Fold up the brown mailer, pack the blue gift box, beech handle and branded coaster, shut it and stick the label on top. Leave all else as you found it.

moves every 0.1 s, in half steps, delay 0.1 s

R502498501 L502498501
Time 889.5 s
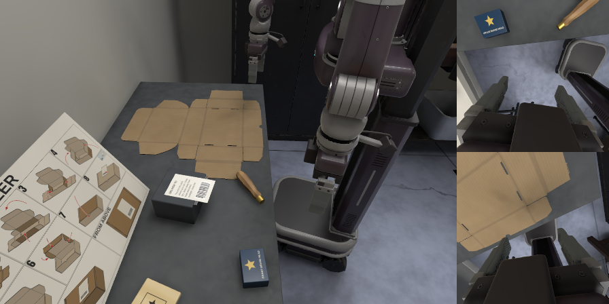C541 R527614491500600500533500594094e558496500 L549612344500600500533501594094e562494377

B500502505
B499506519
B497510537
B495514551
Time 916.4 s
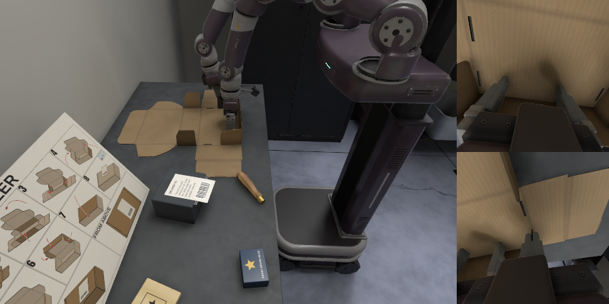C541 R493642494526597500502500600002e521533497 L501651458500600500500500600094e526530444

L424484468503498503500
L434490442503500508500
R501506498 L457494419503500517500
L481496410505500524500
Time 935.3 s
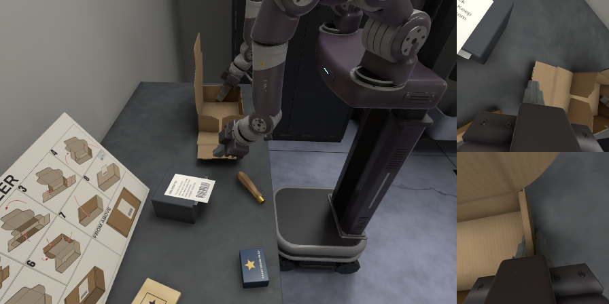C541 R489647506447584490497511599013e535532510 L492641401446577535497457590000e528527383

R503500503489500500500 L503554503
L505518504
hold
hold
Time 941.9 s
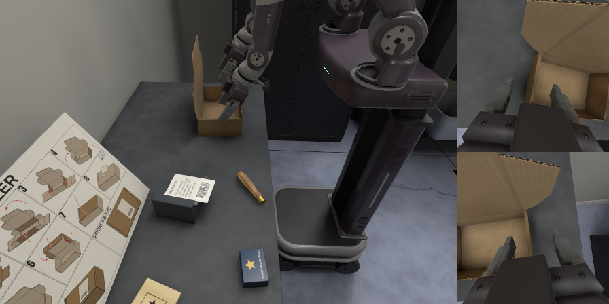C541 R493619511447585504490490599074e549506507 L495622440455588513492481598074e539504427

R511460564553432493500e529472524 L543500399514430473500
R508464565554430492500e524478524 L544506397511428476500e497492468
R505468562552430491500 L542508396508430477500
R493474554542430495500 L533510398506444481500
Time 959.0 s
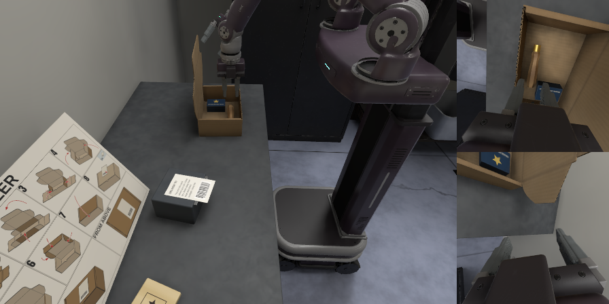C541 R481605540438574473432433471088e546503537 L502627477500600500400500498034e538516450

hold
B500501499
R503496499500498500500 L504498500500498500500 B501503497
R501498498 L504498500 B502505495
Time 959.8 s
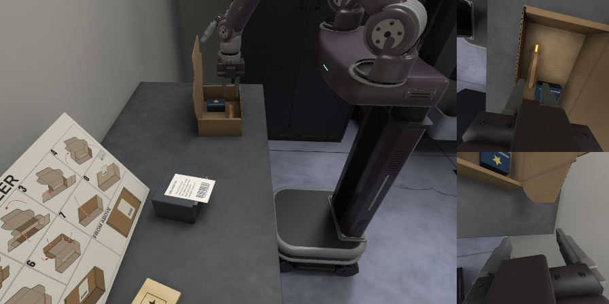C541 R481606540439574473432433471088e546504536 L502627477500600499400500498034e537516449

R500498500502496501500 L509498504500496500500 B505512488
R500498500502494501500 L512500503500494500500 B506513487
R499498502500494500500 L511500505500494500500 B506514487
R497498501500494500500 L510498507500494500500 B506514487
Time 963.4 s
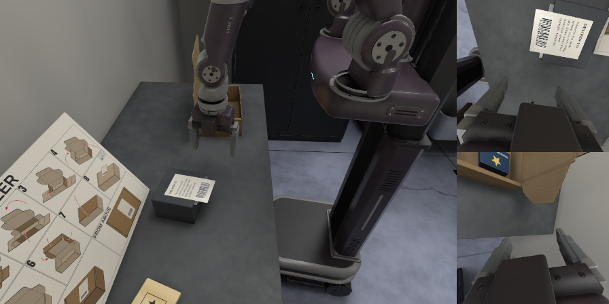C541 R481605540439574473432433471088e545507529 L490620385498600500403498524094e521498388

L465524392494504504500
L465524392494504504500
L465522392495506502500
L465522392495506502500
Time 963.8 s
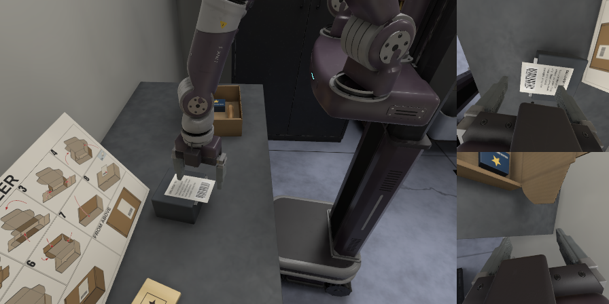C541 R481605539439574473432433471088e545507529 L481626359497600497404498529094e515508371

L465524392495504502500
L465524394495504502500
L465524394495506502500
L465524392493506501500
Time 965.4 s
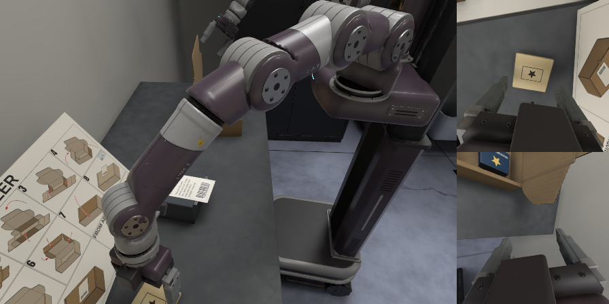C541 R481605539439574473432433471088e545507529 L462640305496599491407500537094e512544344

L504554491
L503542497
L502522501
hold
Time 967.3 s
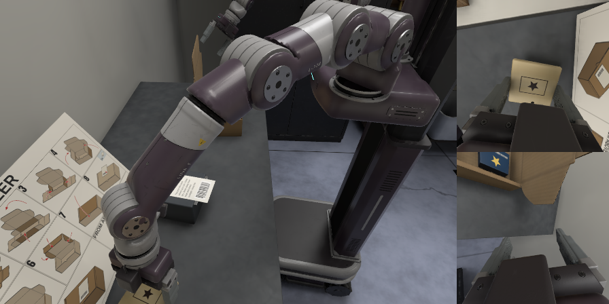C541 R481605539439574473432433471088e545507529 L463633305495599490407499537084e513536344

L529446581503514499500
L535474602503518499500
L538486609503518497500
L540492610505518498500
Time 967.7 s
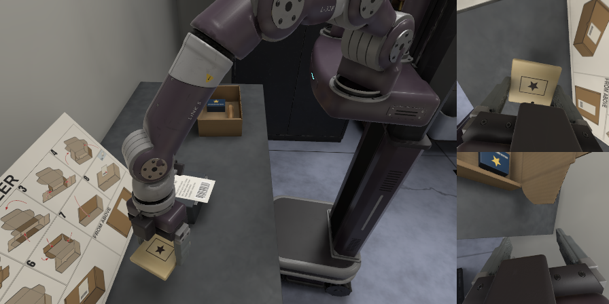C541 R481605539439574473432433471088e545507529 L469626322495599491412500547084e514521351

L541494608504520500500
L539494608503520499500
L538494609503518499500
L538494609504518500500
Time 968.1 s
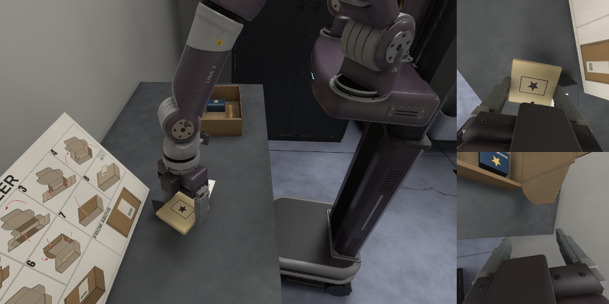C541 R481605539439574473432433471088e545507529 L477625346494600493419499559084e516510363

L539494608505518498500
L539494608505518498500
L537494607504520500500
L539494608504520500500
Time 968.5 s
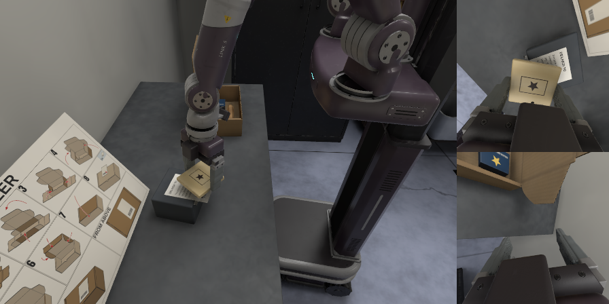C541 R481605539439574473432433471088e545507529 L485624369493600496428498569084e518504376

L539494608504520500500
L537494607504518500500
L537494607505518498500
L535496608505520498500
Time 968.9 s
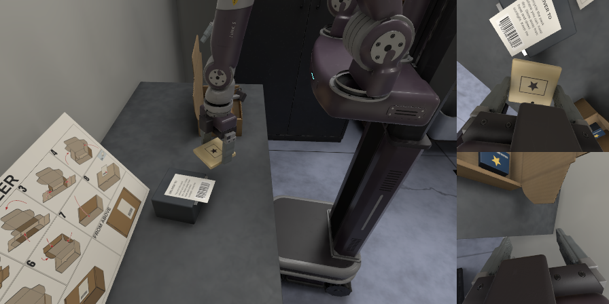C541 R481605540439574473432433471088e545507529 L493623393493600499439497579084e521500390

L529496610503520497500
L518494611503524499500
L503492611502528501500
L492494610499530502500
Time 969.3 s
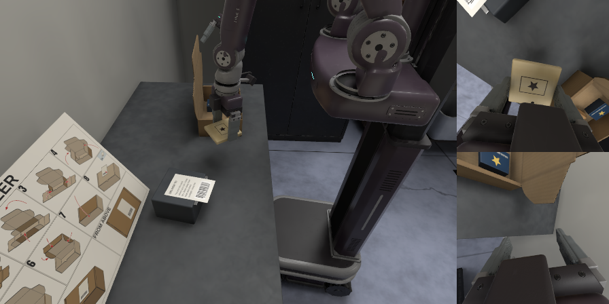C541 R481605540439574473432433471088e545507529 L497622416494600501453497588084e524499406

L485494612499530502500
L482494613499530502500
L482494613498532504500
L483496611498532504500
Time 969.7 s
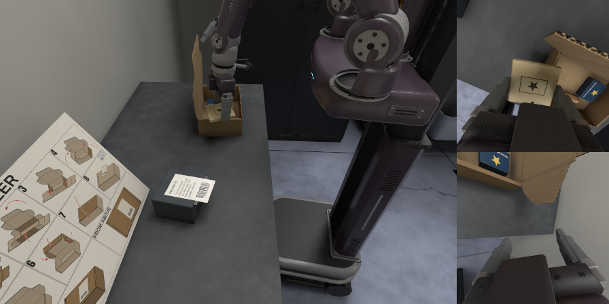C541 R481605540439574473432433471088e545507529 L494621441493600499474499597084e526502421

L483500611498532504500
L485522596500528504500
L488560569501520503500
L491590540502510501500
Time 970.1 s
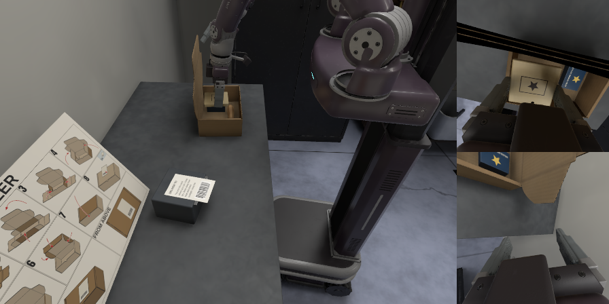C541 R481605540439574473432433471088e545506528 L490625463490600499495501600084e527510434

L493604515
L497596503
L499576497
L501544498
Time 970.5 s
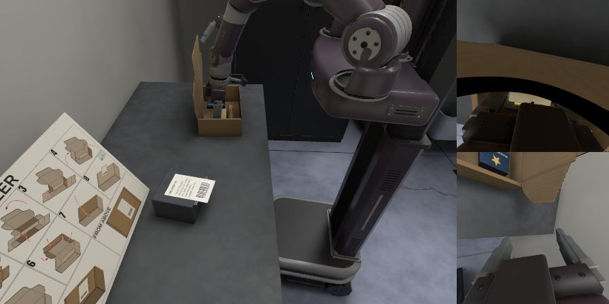C541 R481605540439574473432433471088e545506528 L489646466491600499498501600084e523529440

L501518498
L501504498501500503510
hold
hold
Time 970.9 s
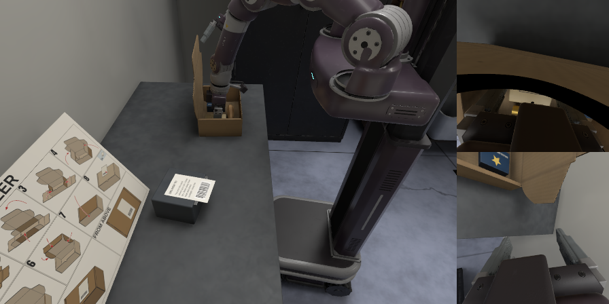C541 R481605540439574473432433471088e546506528 L489650466489599500498500600094e522534441

hold
L505474498501500498500
L510432498504500495500
L513402499507500494500
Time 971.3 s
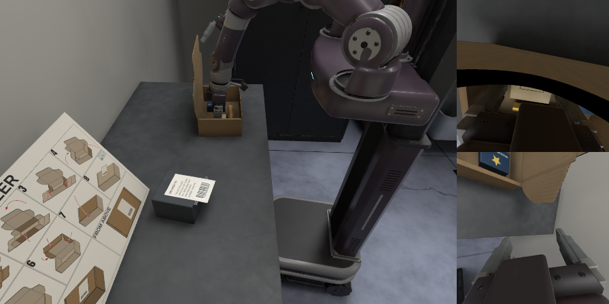C541 R481605540439574473432433471088e545506528 L489646466490600501498499600094e522532440

L516394498508500493500
L512418497505502494500
L505460498
hold
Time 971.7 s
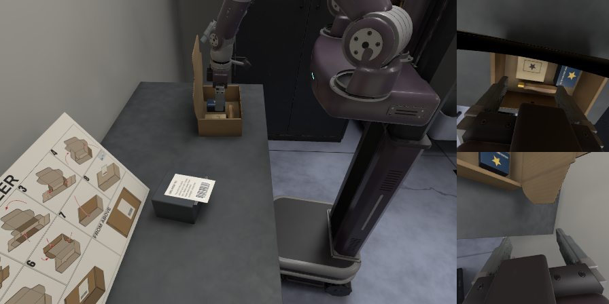C541 R481605540439574472432433471088e545506528 L492627466494600506499494600094e526514436

hold
hold
B498497503
B491487513
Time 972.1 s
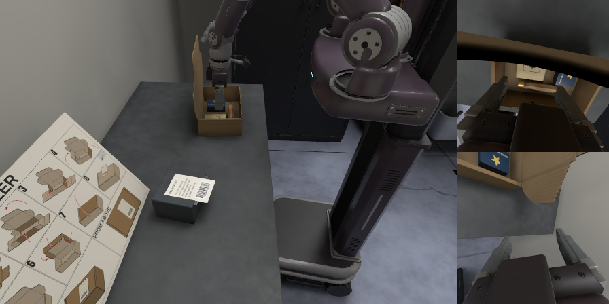C541 R481605540439574473432433471088e545507529 L492627467494600505499495600094e526514435

B483474526
B476463537
B473458541
B474460540
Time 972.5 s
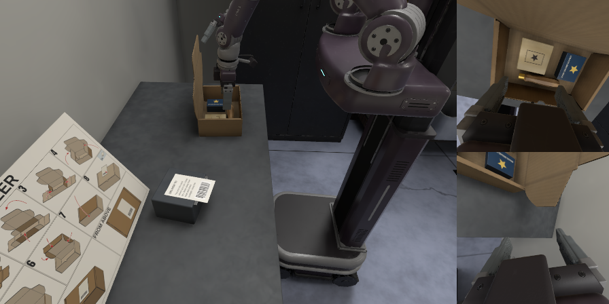C541 R483605540442574466435433464088e548506535 L501627468494600505489495599094e538514441

B479467533
B486479522
hold
hold
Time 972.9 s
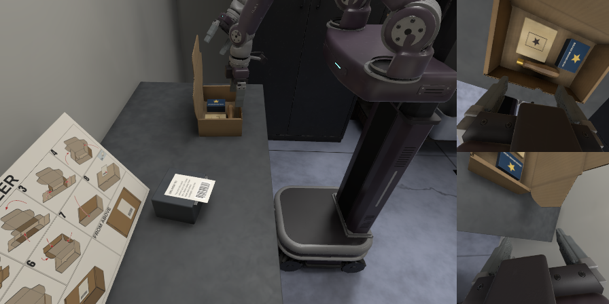C541 R484605541444574462438433460088e549507540 L507627471493600504482495598094e545514445

hold
hold
hold
hold
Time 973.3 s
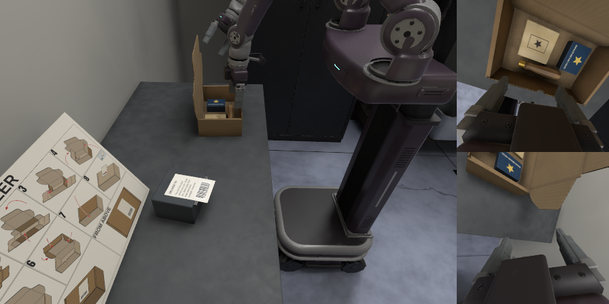C541 R484605540444574462438433460088e549506540 L507627470494600504482495598094e546514445

hold
hold
hold
hold
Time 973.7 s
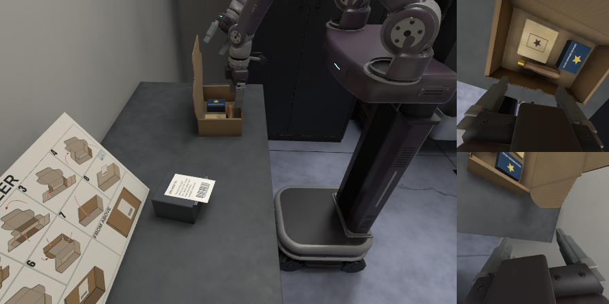C541 R484605540444574463438433460088e549506540 L507627470494600504482495598094e546514445

L487462494504532515460
L473428492506566531460
L468416488503576537460
L466416487500576539460
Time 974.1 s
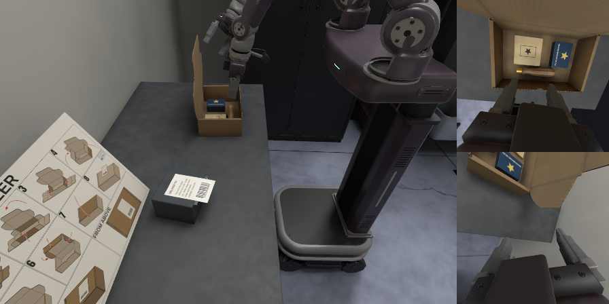C541 R484605540444574462438433460088e549506540 L502615468478597512522492597050e550504439

L466416489494574543460
L466418489488570545480
L467420490482568545500
L467422490479564546500
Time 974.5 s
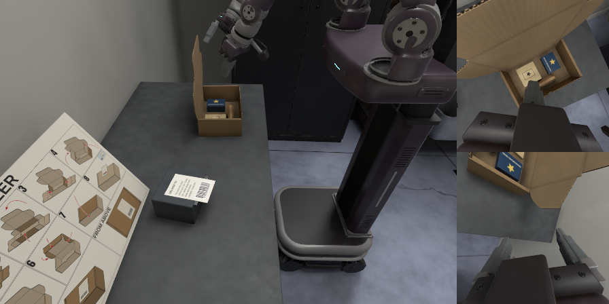C541 R484605540444574462438433460088e549507540 L495599467459589522564511576000e556495434

L470430489481554542500
L474440488481544537500
L475444491478540538500e533498480
L468434494475540546500
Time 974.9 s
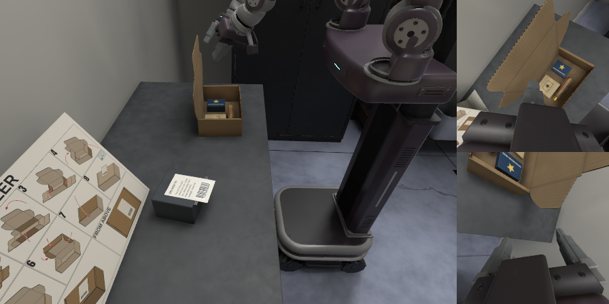C541 R484605540444574462438433460088e549507540 L489585465443577529580543542000e564490428

L453426492470542552500
L437442494470536552500
L426470495473526545500
L418510496482514529500
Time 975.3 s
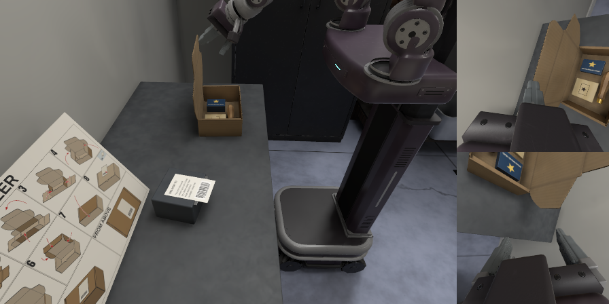C541 R484605540444574463438433460088e549507540 L477572464426559532564576508000e567489425

L421542495492502512500
L467542496498498504500
L523526497501500503500
L562516499502502501500
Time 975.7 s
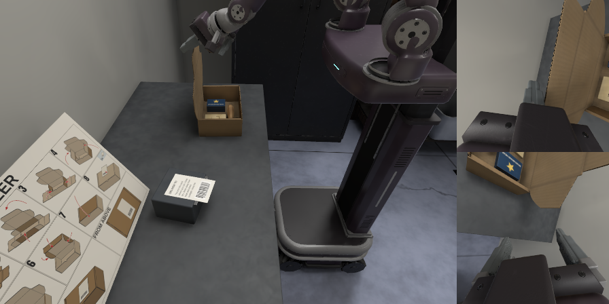C541 R483606540444574463438433460088e549507540 L465579464422554532558582501000e556498427

L575514499503504499500
L571530499503504499500
L559546500503504497500
L542562499
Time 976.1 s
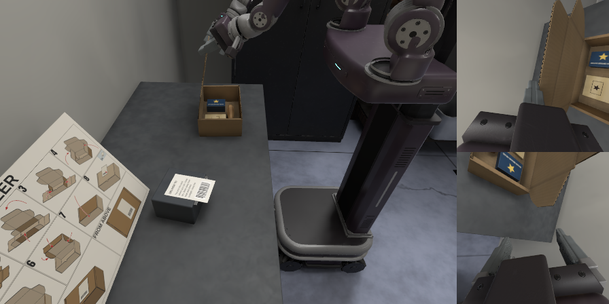C541 R484605540444574462438433460088e549507540 L480581464422551535555583501000e562496427

L521574498501502494500
L499572497
L495568498
L487558499497498497500
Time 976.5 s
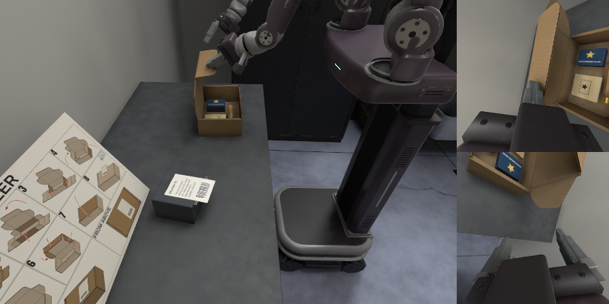C541 R484605540444574463438433460088e549507540 L483594464423552536557582501000e559501429

L488546497
L531522485504494491500
L575500470510492483500
L571496440500496480500
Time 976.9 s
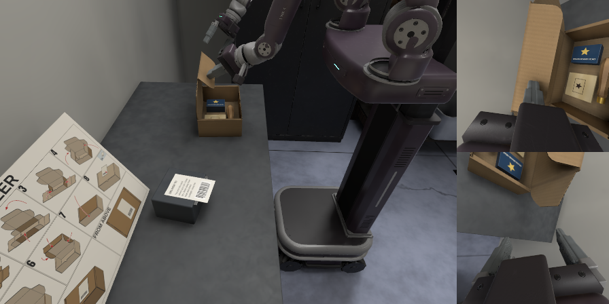C541 R483606540444574462438433460088e549507540 L489600462425556535561579505000e558504429

L543506410486502483500
L513516394477508487500
L492522391474512490500
L483524391473512492500
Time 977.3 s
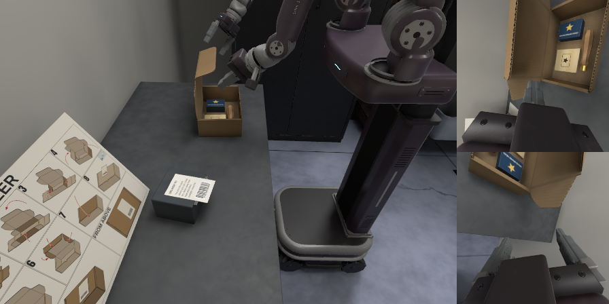C541 R484605540444574462438433460088e549507540 L493602441432567530568573491000e559500418

R499498497 L480520394475512493540
R471498481500510500500 L457516415481510494540
R436500462503520499500 L425510442486508496540
R417502450503522499500 L403508476493504497540
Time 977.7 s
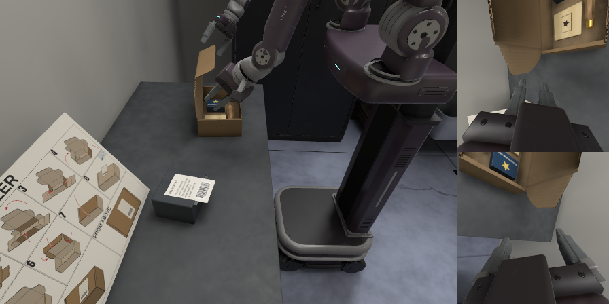C541 R479605537442574465436433463088e548507538 L485606424437573526569568476039e554501410

R415502446502522501500 L395504505496500498540
R422500445502516501500 L400500532498498499520
R432496443 L412496548
R459496460 L447494535499498502500
